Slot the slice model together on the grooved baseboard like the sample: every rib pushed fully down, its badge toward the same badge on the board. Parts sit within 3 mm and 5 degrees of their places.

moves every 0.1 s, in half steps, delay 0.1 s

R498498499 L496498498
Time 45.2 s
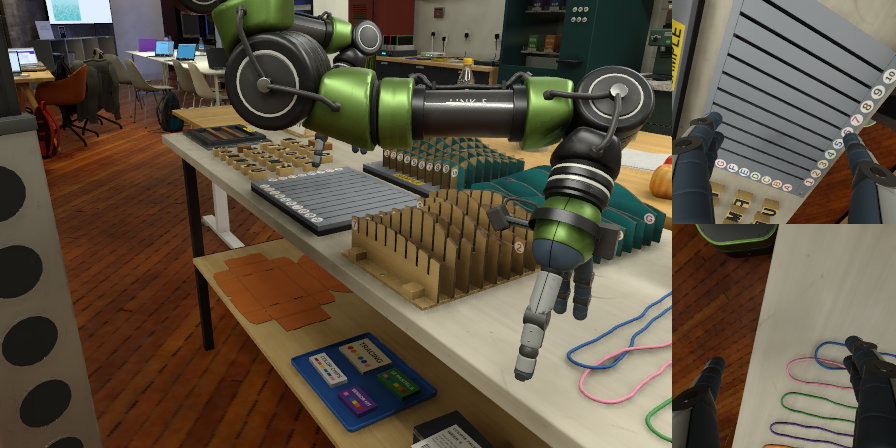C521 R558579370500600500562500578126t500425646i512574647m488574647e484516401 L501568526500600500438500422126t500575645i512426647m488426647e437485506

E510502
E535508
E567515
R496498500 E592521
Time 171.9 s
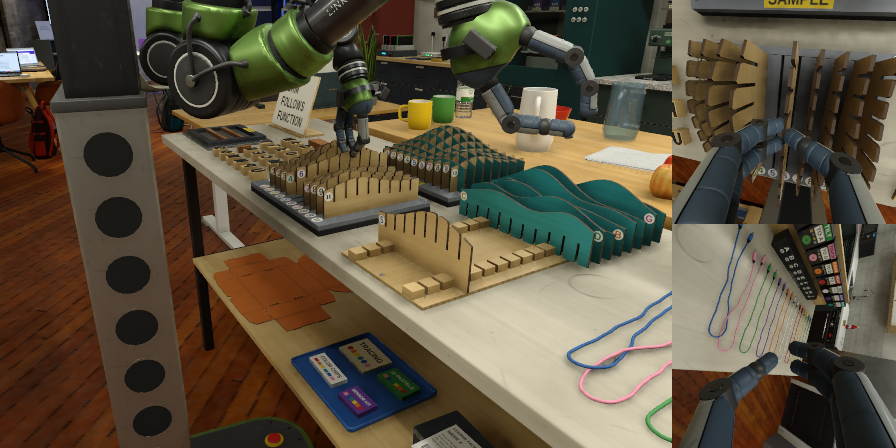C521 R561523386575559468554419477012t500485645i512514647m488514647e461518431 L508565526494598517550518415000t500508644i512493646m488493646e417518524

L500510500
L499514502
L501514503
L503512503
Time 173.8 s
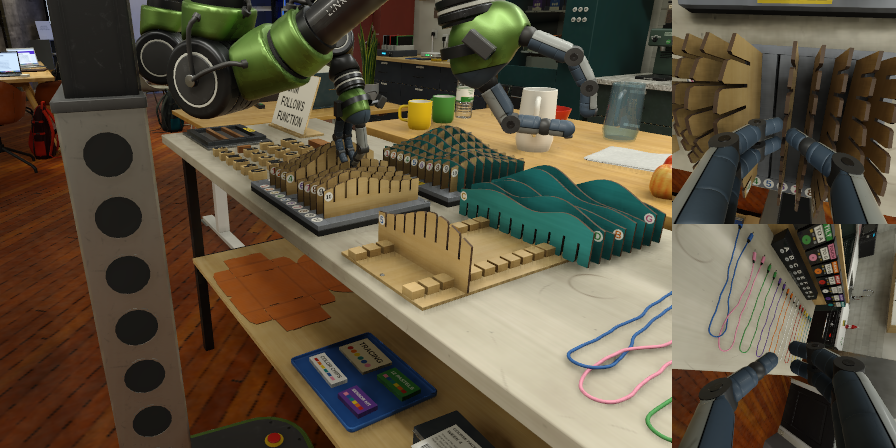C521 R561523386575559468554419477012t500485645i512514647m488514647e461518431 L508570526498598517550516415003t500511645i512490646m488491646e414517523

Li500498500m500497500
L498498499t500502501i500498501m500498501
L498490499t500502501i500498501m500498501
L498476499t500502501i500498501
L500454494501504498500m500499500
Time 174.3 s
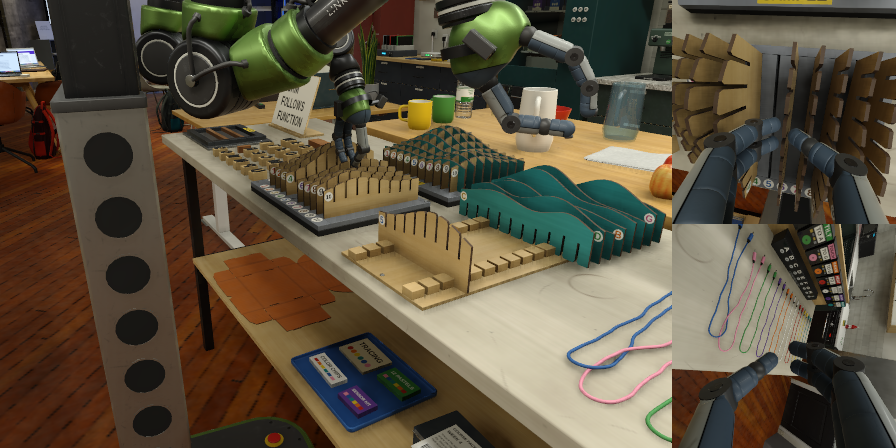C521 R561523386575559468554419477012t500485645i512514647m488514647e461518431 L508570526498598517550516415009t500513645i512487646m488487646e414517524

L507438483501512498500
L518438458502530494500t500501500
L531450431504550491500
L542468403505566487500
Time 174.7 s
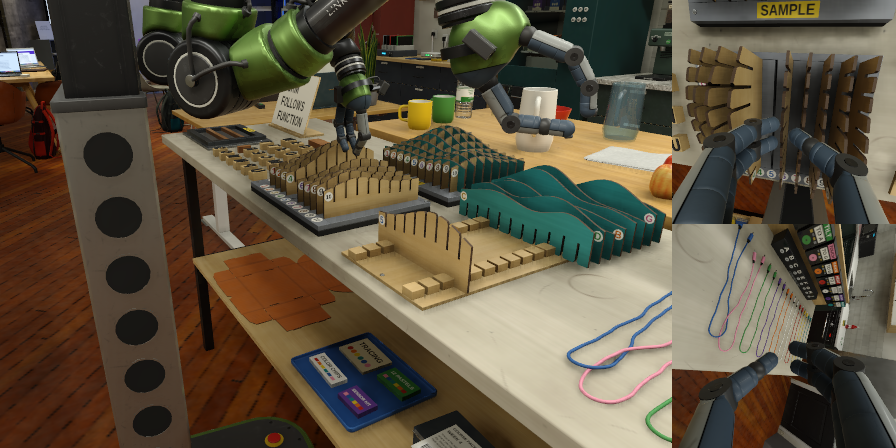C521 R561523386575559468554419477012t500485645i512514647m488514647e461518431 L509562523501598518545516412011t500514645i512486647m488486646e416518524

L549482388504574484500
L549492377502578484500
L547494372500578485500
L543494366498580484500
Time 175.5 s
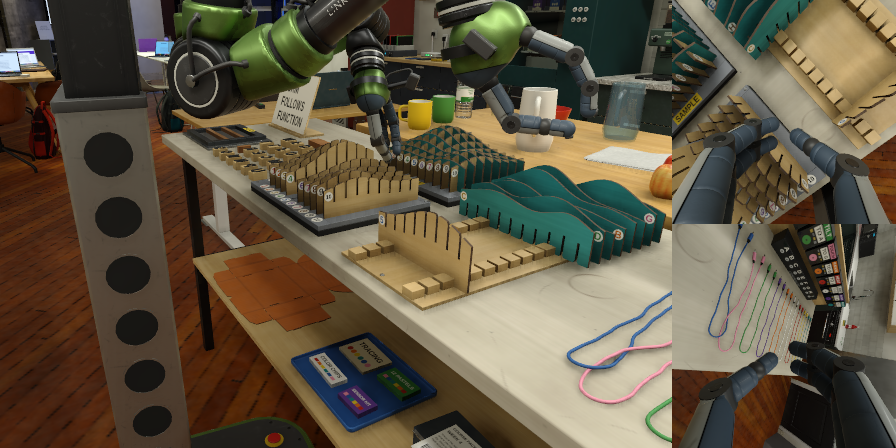C521 R561523386574559468554419477012t500485645i512514647m488514647e460518431 L525557484530595507467517407012t500515645i512486647m488486646e434519525

L515500359488578486500
L509516369488572488500
L504530387489562491500
L500546422492544494500
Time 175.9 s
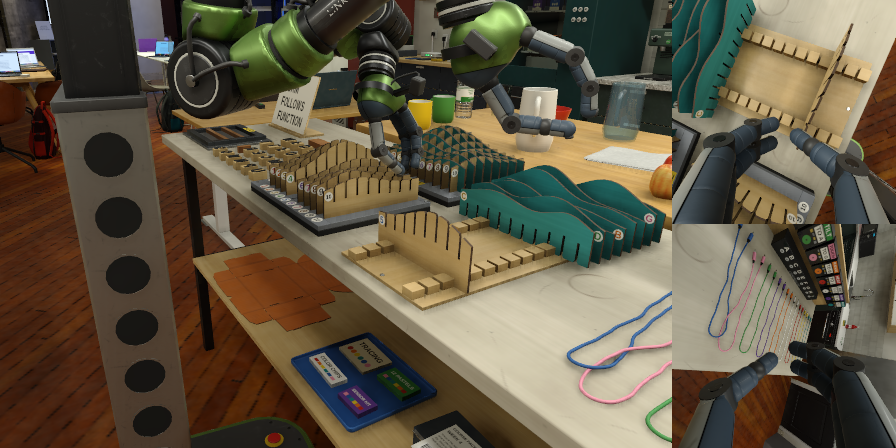C521 R562523386574559468554419477012t500485645i512514647m488514647e460518431 L528557460536592486431516429012t500515645i512486647m488486646e445519520

L497550455495526496500
L496544483
L497532497498504499500
L497518501
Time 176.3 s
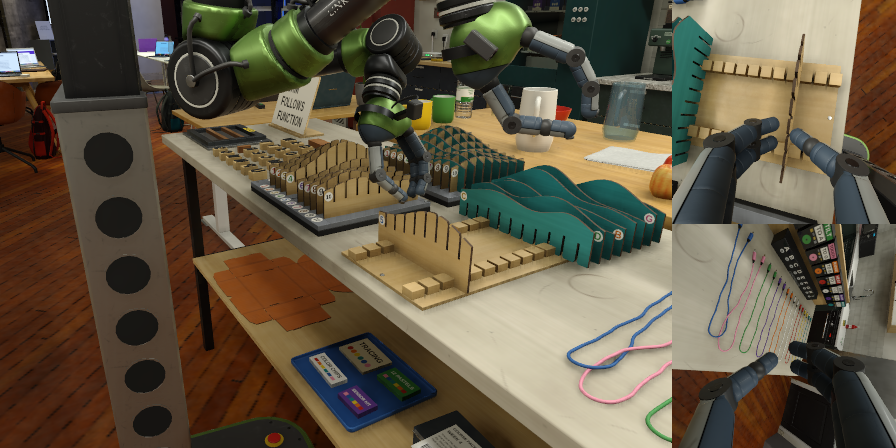C521 R562523386574559468554419477012t500485645i512514647m488514647e461518431 L528566449534591476419516444012t500515645i512486647m488486646e449518516

hold
hold
hold
hold
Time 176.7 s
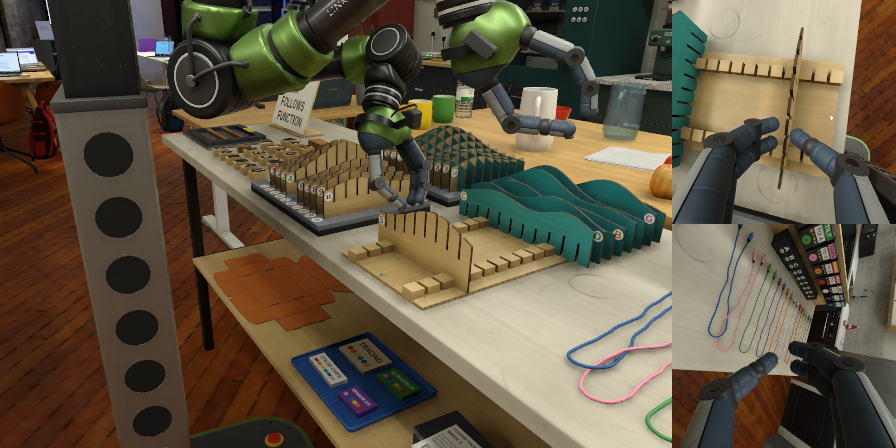C521 R562523386574559468554419477012t500485645i512514647m488514647e461518431 L528567449534591476418516444012t500515645i512486647m488486646e449518517

hold
hold
L497498503
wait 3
L497508501
L496518500501502498500
L496524500
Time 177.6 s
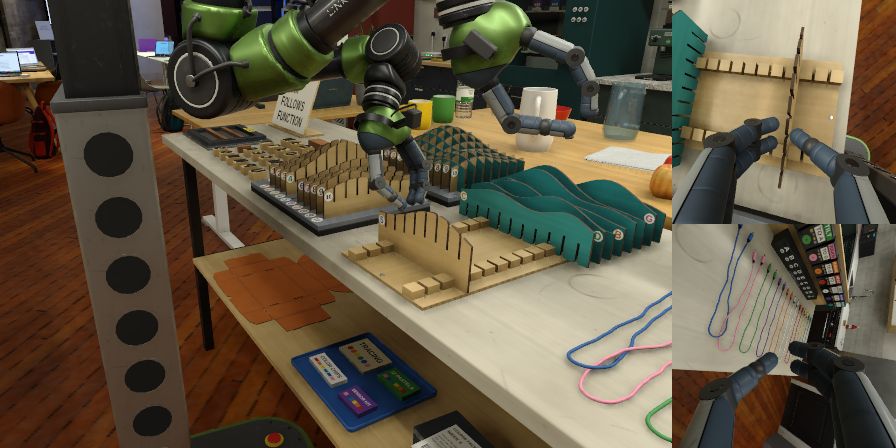C521 R562523386574559468554419477012t500485645i512514647m488514647e461518431 L528568450534591476419516444012t500515645i512486647m488486646e449518517

L497526501
L497520501500500500500
L497514501t500496500i500504500m500504500
Lt500495500i500505500m500505500
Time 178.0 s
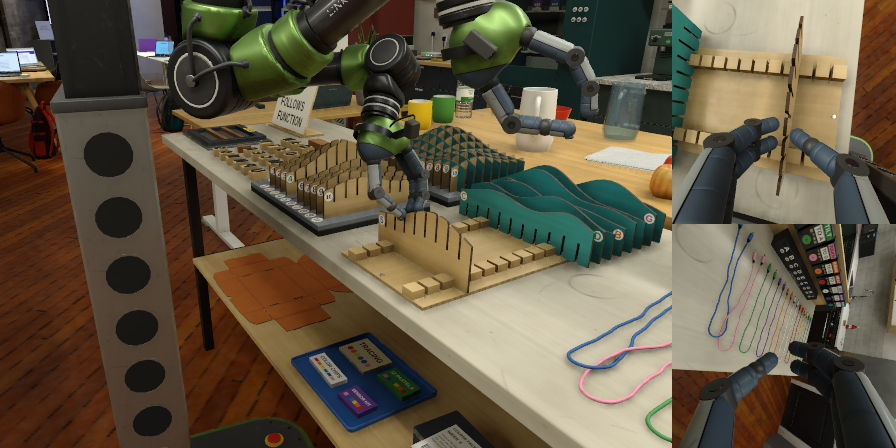C521 R562523386574559468554419477012t500485645i512514647m488514647e461518431 L528572450535591476418516445012t500515645i512486647m488486646e449518517

Li500505500
L497500501t500495500i500505500m500505500
Lt500495500i500505500m500505500
Lt500501500i500501500m500505500
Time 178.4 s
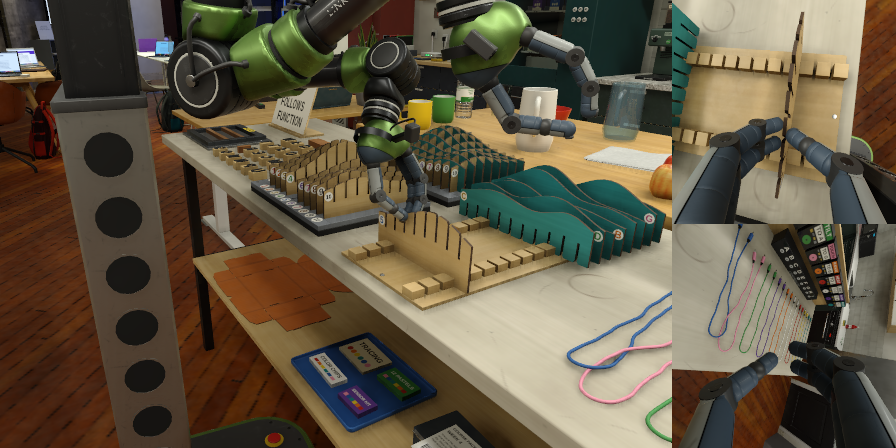C521 R562523386574559468554419477012t500485645i512514647m488514647e461518431 L528573450534591476418516445002t500510646i512491647m488491647e449518517

Lt500491495i500508496m500507496
Lt500480489i500516492m500515492
L497498501t500472483i500521488m500520488
L497488501t500474484
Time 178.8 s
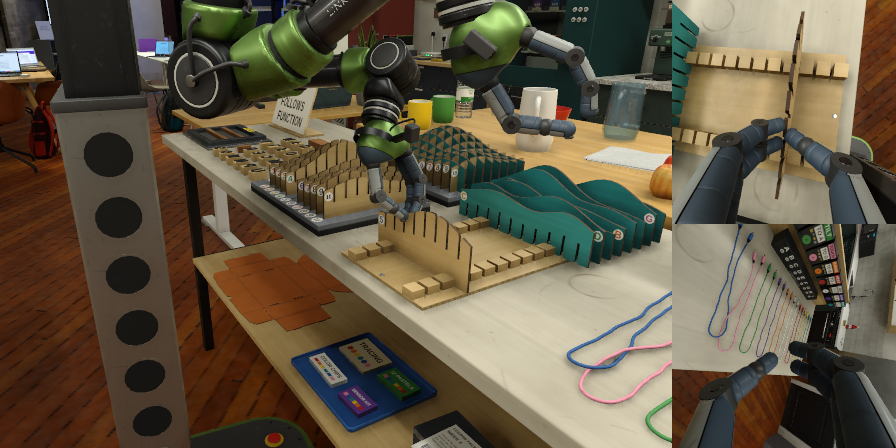C521 R562523386574559468554419477012t500485645i512514647m488514647e461518431 L528573450534591476418516445000t500508644i512493646m488493646e449518517

L497476501t500475485
L497458501
L497440503500498500500
L492420514500488500500
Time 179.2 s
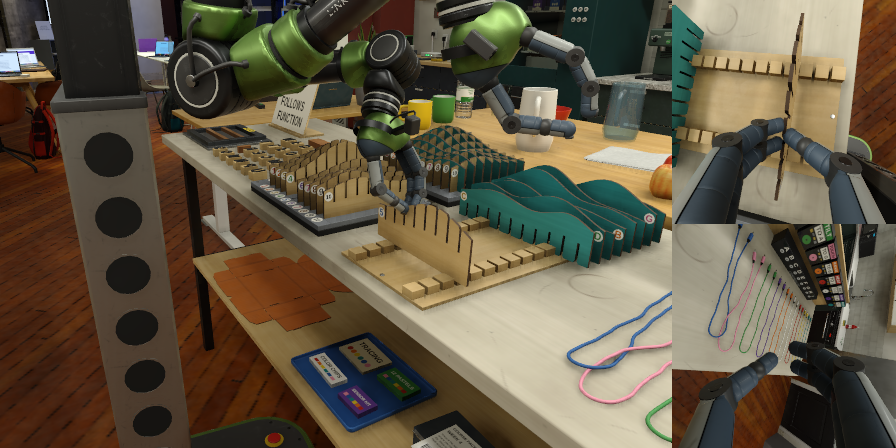C521 R562523386574559468554419477012t500485645i512514647m488514647e461518431 L528569450534591476418516445000t500508644i512493646m488493646e449518517

L487408531498472499500
L475414561499450497500
L464428587499432497500
L454444611499420497500
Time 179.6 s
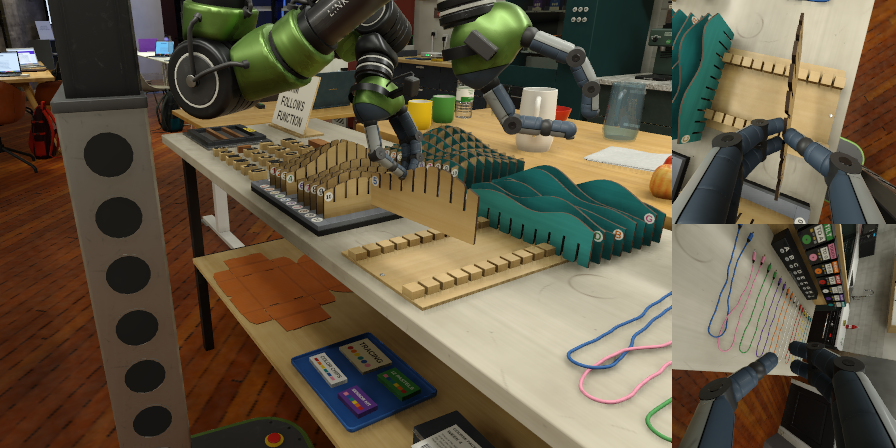C521 R562523386574559468554419477012t500485645i512514647m488514647e461518431 L526555456539590482429516431000t500508644i512493646m488493646e445519519

L451454625497416497500
L445460633497414497500
L442464640498412495500
L436466644500412496500
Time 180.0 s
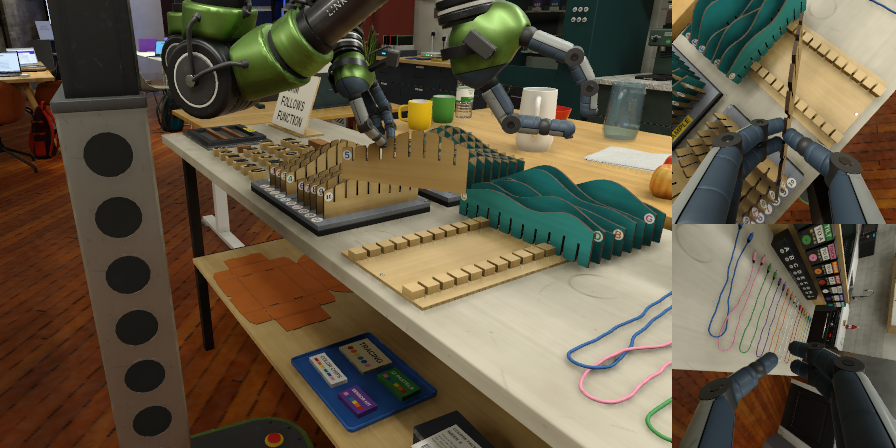C521 R561523386575559468554419477012t500485645i512514647m488514647e461518431 L519547477544590501469516406000t500508644i512493646m488493646e428519528

L431466647500414496500
L424468646502418496500
L418474646502420496500
L414490644502424496500
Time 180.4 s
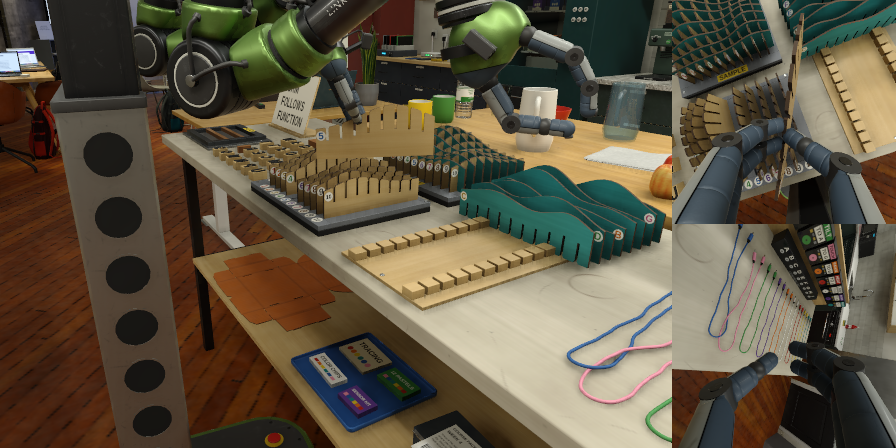C521 R561523386575559468554419477012t500485645i512514647m488514647e461518431 L507542501540589521516515403000t500508644i512493646m488493646e408515536

L415512636503428497500
L430554605503444499500
L452592569503464499500
L475610535503482499500
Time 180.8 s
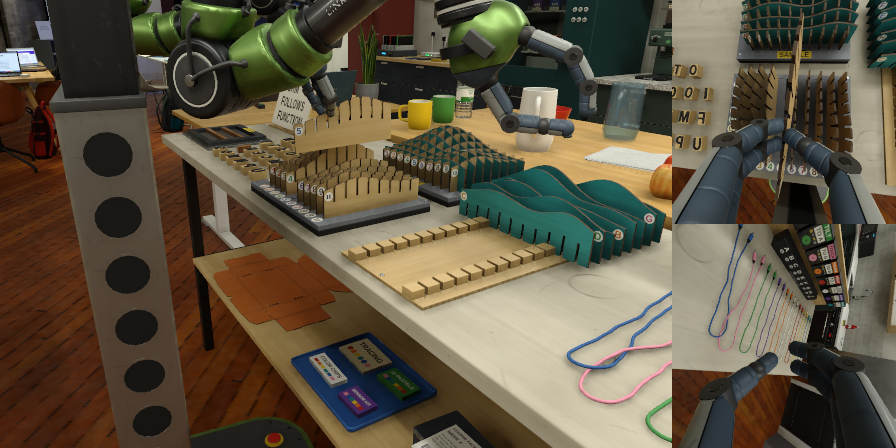C521 R561523386575559468554419477012t500485645i512514647m488514647e461518431 L494545522531589535552515416000t500508644i512493646m488493646e387506537

L489604515
L498584506
L499564502
L500544500
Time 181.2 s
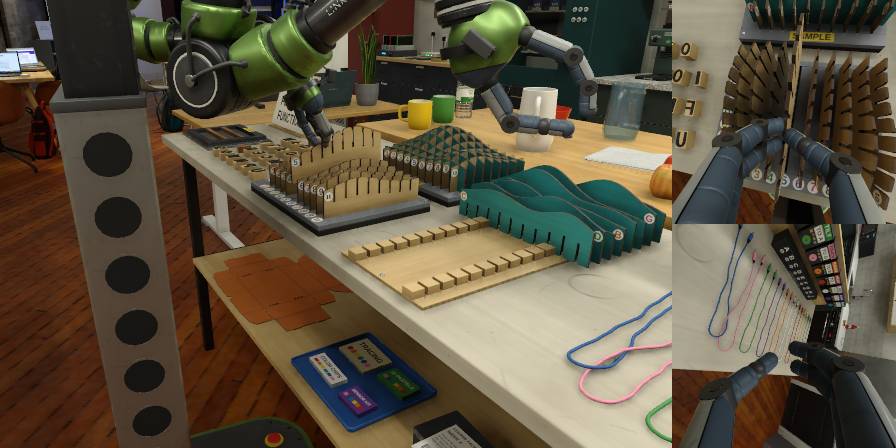C521 R561523386575559468554419477012t500485645i512514647m488514647e461518431 L492561525529588537556516419000t500508644i512493646m488493646e382503536

L498528499
L498516499
hold
hold
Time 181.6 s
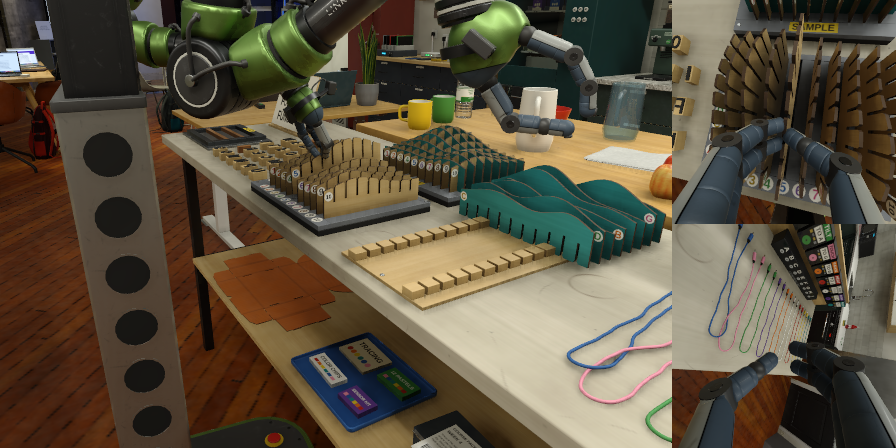C521 R561523386575559468554419477012t500485645i512514647m488514647e461518431 L492566525529588537556516419000t500508644i512493646m488493646e382503536

Lt500476486i500521489m500520489
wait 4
L501500498
hold
hold
hold
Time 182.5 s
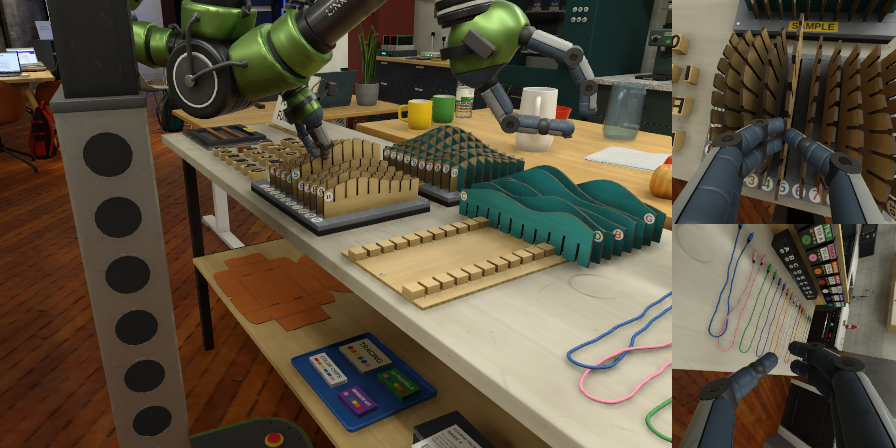C521 R561523386575559468554419477012t500485645i512514647m488514647e461518431 L492567525529588537556516419000t500508644i512493646m488493646e383503536

hold
L500498500
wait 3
L501504498499498502500
L502508496
L501512498
L499514497
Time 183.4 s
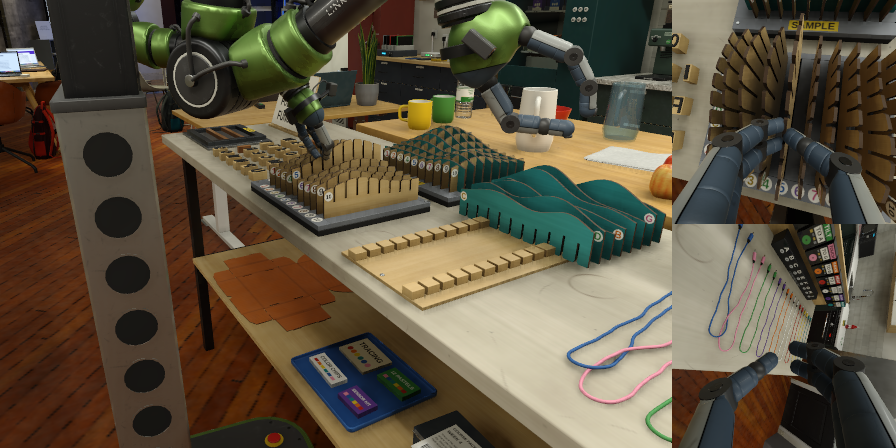C521 R561523386575559468554419477012t500485645i512514647m488514647e461518431 L493567525528588537556516419000t500508644i512493646m488493646e383504536

L494514498
L493512497499500502500
L494508498498500506500
L500504500495500507500
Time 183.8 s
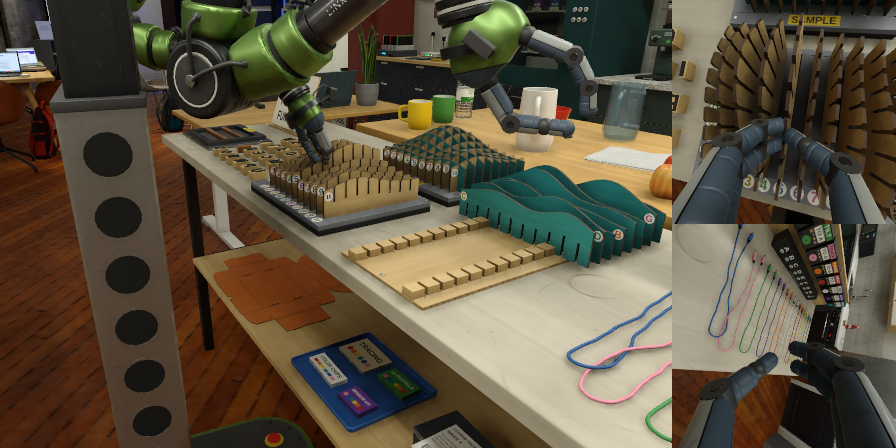C521 R561523386575559468554419477012t500485645i512514647m488514647e461518431 L492569524528589537556516419000t500508644i512493646m488493646e384504537

L506502502495500507500
hold
L504500502
hold
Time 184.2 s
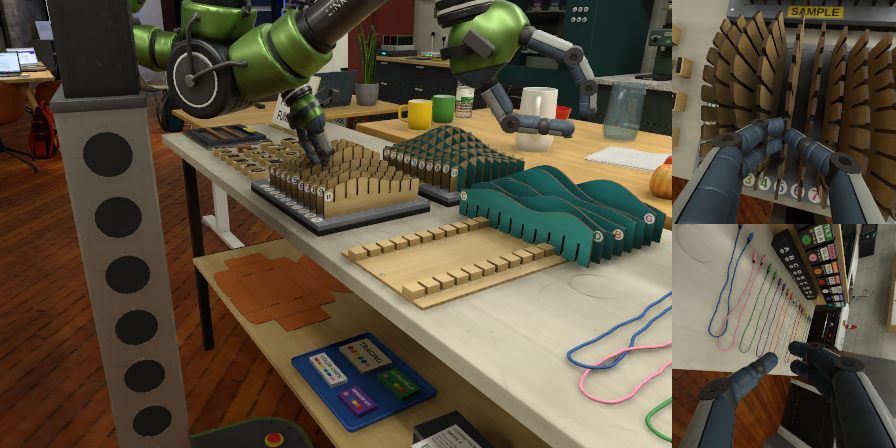C521 R561523386575559468554419477012t500485645i512514647m488514647e461518431 L493570525525590535556516419000t500508644i512493646m488493646e385505534

hold
Lt500477487i500521488m500521488
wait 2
R505502504497494501500 L501500498t500488494i500511495m500511495
R512504512497488501500 L502500496t500499500i500500501m500500501
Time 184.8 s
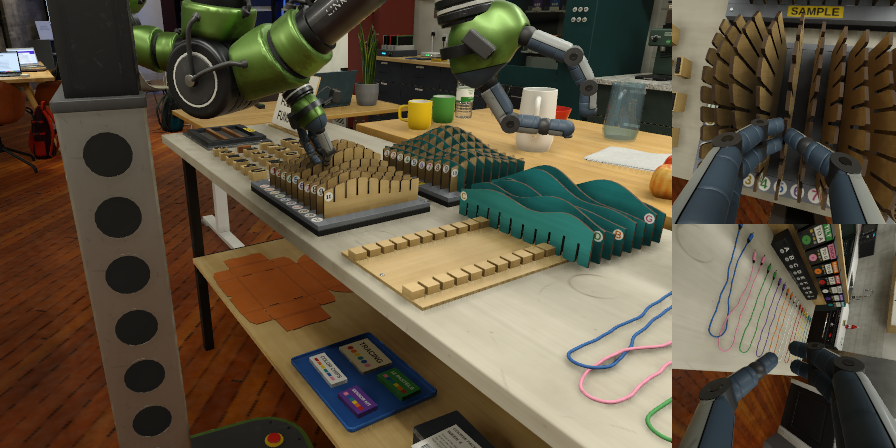C521 R561523386575559468554419477012t500485645i512514647m488514647e461518431 L493570525525591535556516419000t500508644i512493646m488493646e385505533

R527510524492476503500 Lt500501500i500498500m500499500
R540514538490464504500 L501498498t500502500i500497500m500497500
R553522555484448506500 L500488500t500503499i500497499m500497499
R562526569481436509500 L500472500m500497499
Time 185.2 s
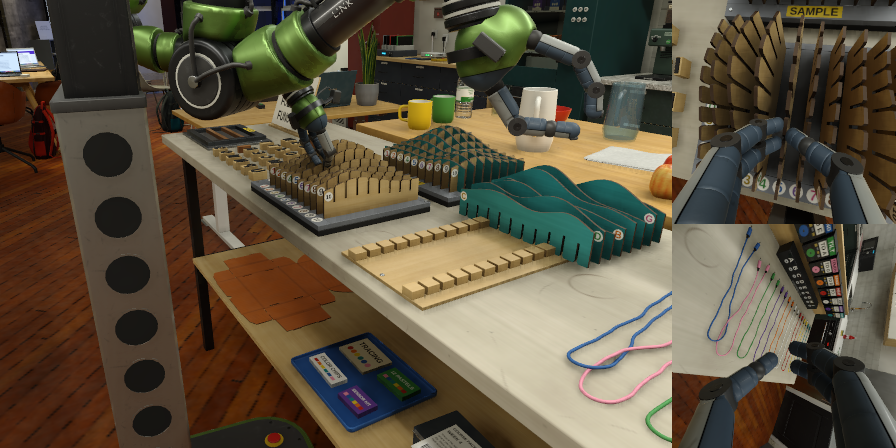C521 R565524390577559474557419486012t500485645i512514647m488514647e462518429 L493570524525591535556516419002t500510645i512491647m488491647e385505534

R565532583478426510500 L504446502498498499500t500502500i500497500m500497500
R562534591476422512500 L513424505496490500500t500504501i500494500m500495500
R557534597476422512500 L542416524485472500500t500513501i500487500m500487500
R550536599476422512500 L569426548473452502500t500521501i500479500m500480500
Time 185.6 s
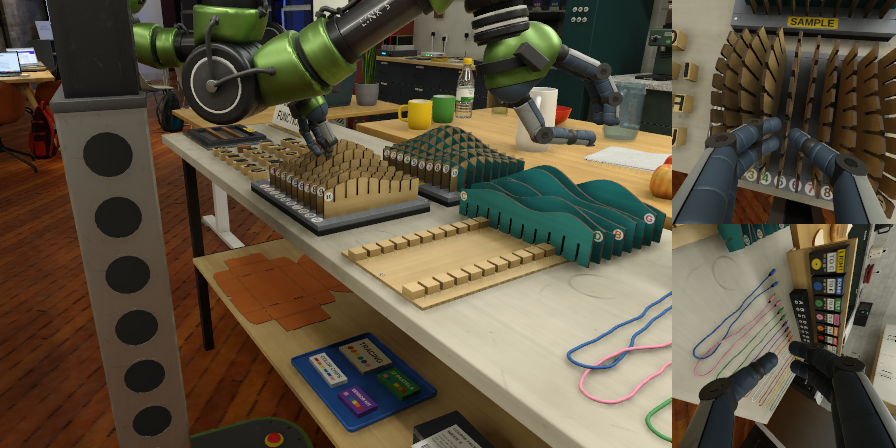C521 R575529403579562498561423518012t500485645i512514647m488514647e467519426 L494563524524591534557515419009t500513644i512487646m488487646e385505533

R542536602476422512500 L586450579465436501500t500526500i500474500m500474500
R536538601476420512500 L589474604461428499500t500528500i500472500m500472500
R528538600476420512500 L576490631460426497500t500525500i500475500m500474500
R521536602476420512500 L556496651459424494500i500483500
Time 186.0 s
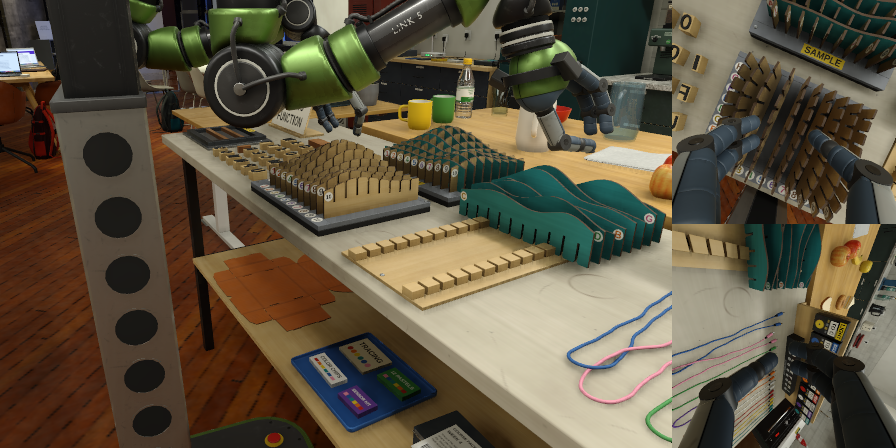C521 R583536420570568522549432554012t500485645i512514647m488514647e474519424 L506554534515596524579503439061t500540646i512462647m488462646e399512520

R512534600474422511500 L531498665463426491500
R505534597474422511500 L507498672465430490500
R500534595473422513500 L481494672468434489500
R495534591473422513500 L461488668469436487500
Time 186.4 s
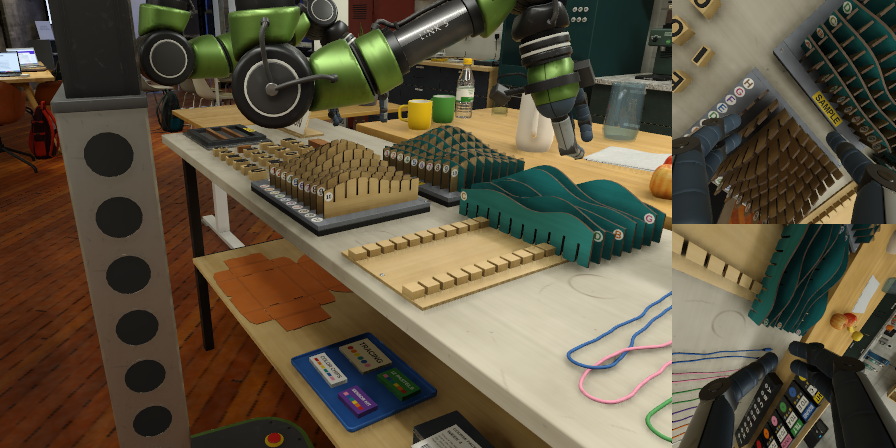C521 R586542437551577539523444580012t500485645i512514647m488514647e481519424 L513554559512599507597490477094t500556646i512445647m488445646e418517515

R492530588473422513500 L439478659471440486500
R487530583471422512500 L421468649473442487500
R484528580471424512500 L400462636475444487500
R481526577471424512500 L386462624475446487500
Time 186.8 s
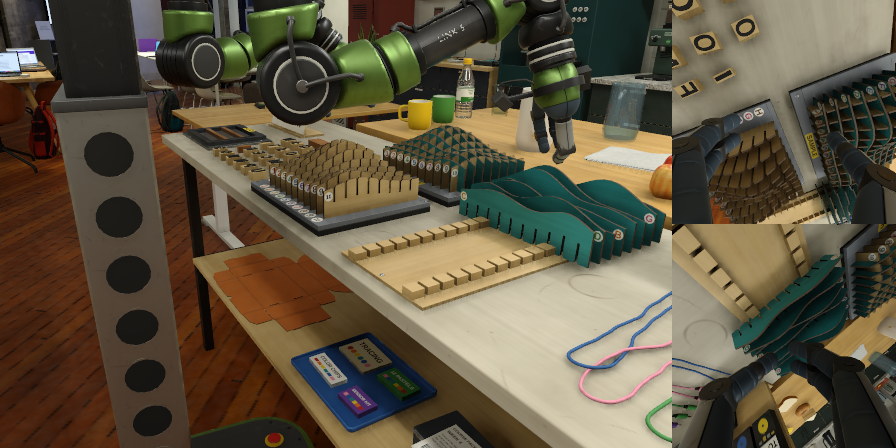C521 R584548451526586543488459590012t500485645i512514647m488514647e488519426 L506551586519598494597482514094t500556646i512445647m488445646e429519518

R479524571471424512500 L371466607475448487500
R478520569469424511500 L363470590474450485500
R478516564469424511500 L367476566476454486500
R477510562467424512500 L381484542479462487500
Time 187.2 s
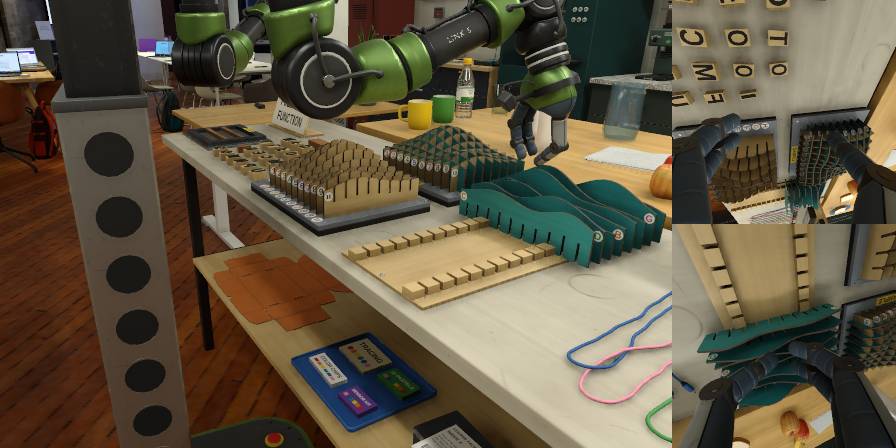C521 R581553464502594534452471583012t500485645i512514647m488514647e493518430 L487545605530594486586479546094t500556646i512445647m488445646e434519524

R478506558467424512500 L409492521484472491500
R480502554467424512500 L439496507489482495500
R480500552468426510500 L467498501
R481498551466426510500 L486500498497496501500
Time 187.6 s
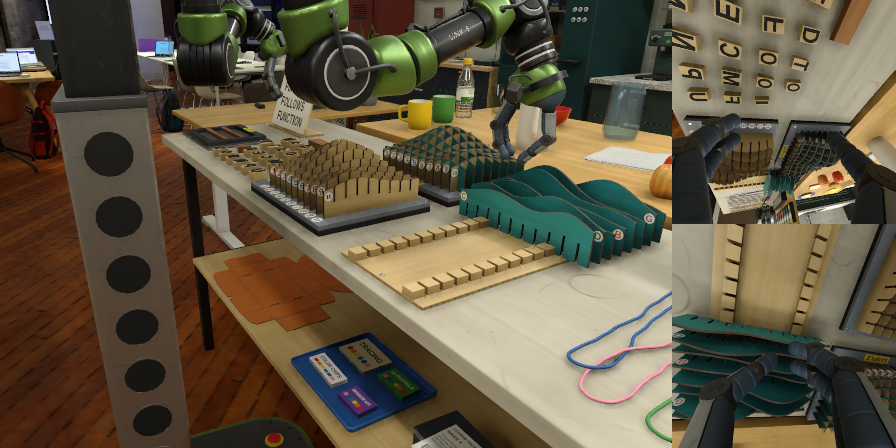C521 R577554473485598512422481560012t500485645i512514647m488514647e499516436 L470542611540590483575479563094t500556646i512445647m488445646e434519526

R483498551466428510500 L494500498
R484498550466430510500
R486500544468438509500
R489500537474448506500
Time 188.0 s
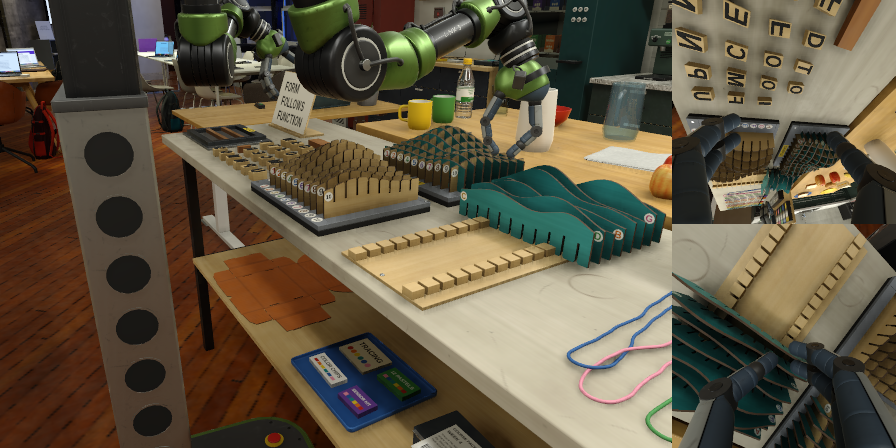C521 R574554481480597485405484526012t500485645i512514647m488514647e502514443 L469543611540590483574480565094t500556646i512445647m488445646e434519526

R494500526481462503500
R496498516487474501500
R497498507
hold
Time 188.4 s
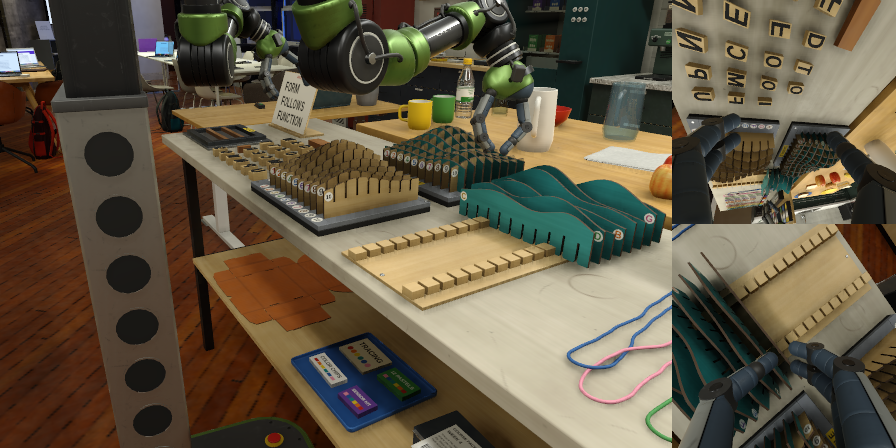C521 R573554487484593466401484502012t500485645i512514647m488514647e502513447 L469543611540590483574480565094t500556646i512445647m488445646e434519526

hold
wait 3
R500500496
L498498495
hold
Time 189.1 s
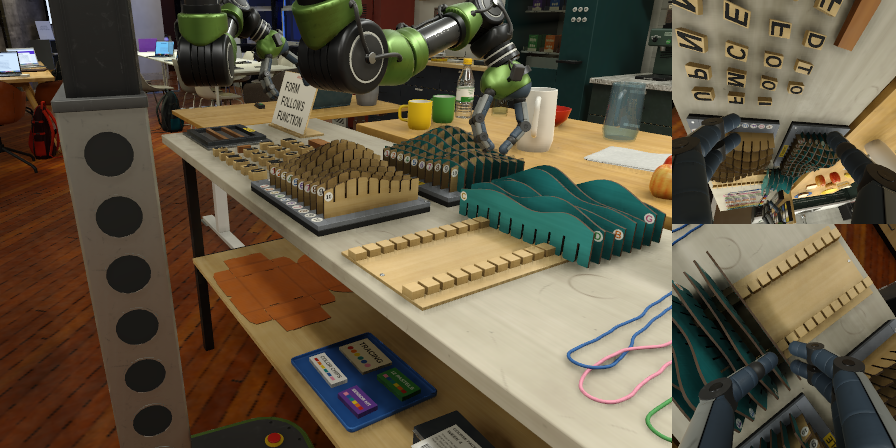C521 R573554487484593466401484501012t500485645i512514647m488514647e502513448 L469543611540590483574480565094t500556646i512445647m488445646e434519526

hold
L499498497
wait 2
B500498502
B499490508
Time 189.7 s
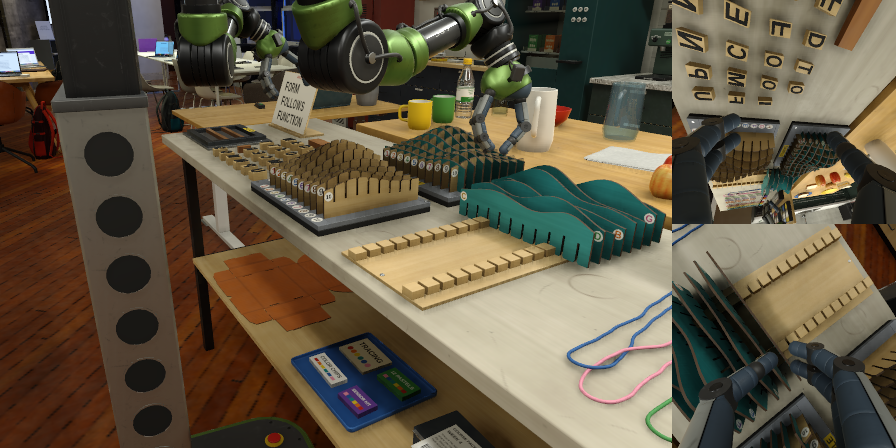C521 R573554487484593466401484501012t500485645i512514647m488514647e502513447 L469543611540590483574480565094t500556646i512445647m488445646e434519526

B497479517
B495467526
B494457533
B494448540
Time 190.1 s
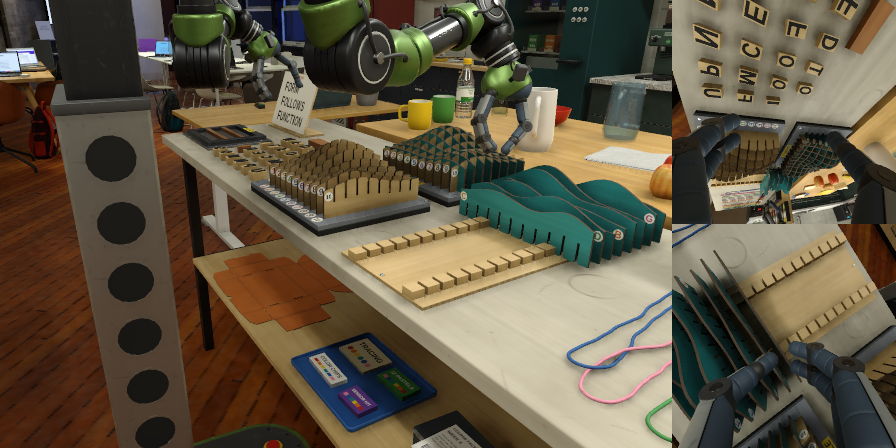C521 R574554486486592464401484496012t500485645i512514647m488514647e505513443 L463543604540590485570480569094t500556646i512445647m488445646e434519518

B493441547
B493435552
B493432555
B493430556
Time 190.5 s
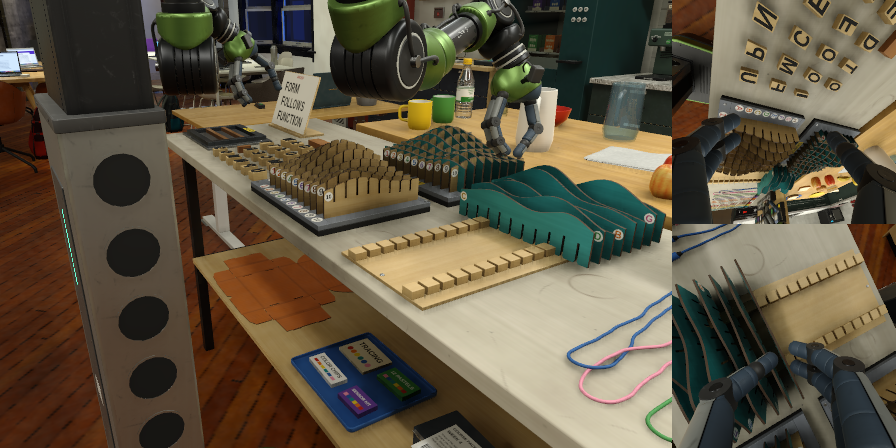C521 R578554479491593463403484483012t500485645i512514647m488514647e514513429 L452542581542590491560480577094t500556646i512445647m488445646e434519495

B493430556
B493431555
B493435552
B493441547
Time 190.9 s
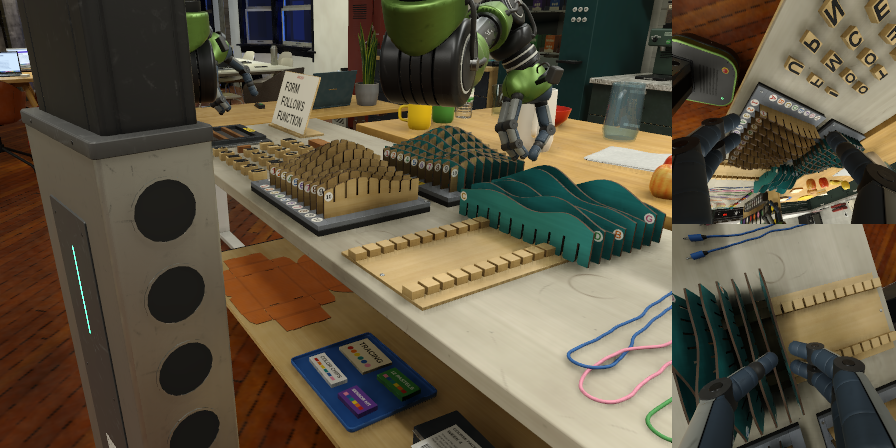C521 R583554474497593462407484467012t500485645i512514647m488514647e529513415 L442542555543590498547480586094t500556646i512445647m488445646e439519467

B494449541
B495458534
B496468526
B497479517
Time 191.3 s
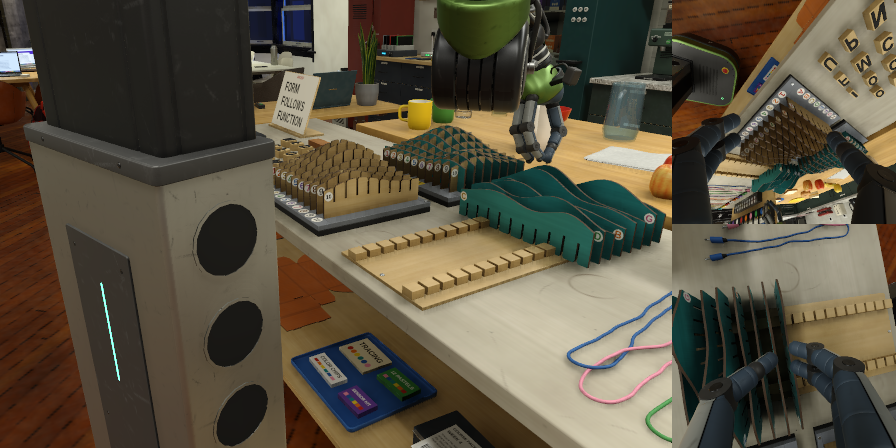C521 R588554471501593462411484457012t500485645i512514647m488514647e541512405 L439542535543590503537480591094t500556646i512445647m488445646e445519446

B498490509
hold
hold
hold
